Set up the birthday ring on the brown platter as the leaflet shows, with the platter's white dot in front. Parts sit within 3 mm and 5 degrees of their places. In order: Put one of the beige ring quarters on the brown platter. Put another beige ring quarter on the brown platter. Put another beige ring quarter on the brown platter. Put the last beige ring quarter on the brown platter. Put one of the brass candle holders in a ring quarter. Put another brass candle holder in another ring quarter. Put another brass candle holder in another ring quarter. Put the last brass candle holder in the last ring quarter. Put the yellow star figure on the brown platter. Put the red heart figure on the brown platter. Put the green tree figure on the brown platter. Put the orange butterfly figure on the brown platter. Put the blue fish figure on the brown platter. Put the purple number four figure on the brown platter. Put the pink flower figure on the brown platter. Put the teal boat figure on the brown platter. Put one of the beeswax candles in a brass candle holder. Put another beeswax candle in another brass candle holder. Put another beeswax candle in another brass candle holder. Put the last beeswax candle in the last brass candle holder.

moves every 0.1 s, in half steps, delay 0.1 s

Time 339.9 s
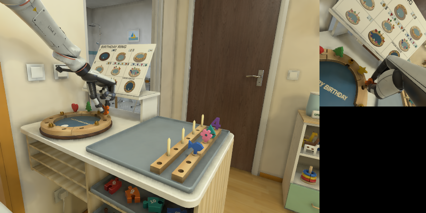C513 R437555462517598497555493583000t522554676i523580678m510564590r485560579l469560572e418454336

R499510496
R500512497t502510497r500501500
R500512497
R500512497
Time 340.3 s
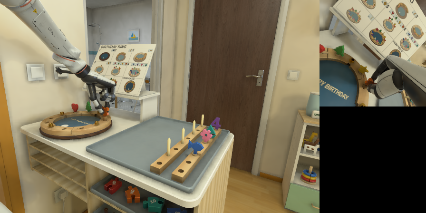C513 R436557462517599497555493583000t522554676i523580678m510564590r486561580l469560572e418454336

R502512496
R503510498
R502510499
R500510497
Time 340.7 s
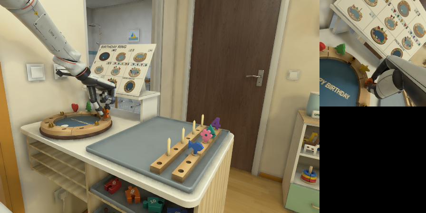C513 R436559462517599497555493583000t522554676i523580678m510564590r486561580l469560572e418454337

R500508497
R500504497
hold
hold
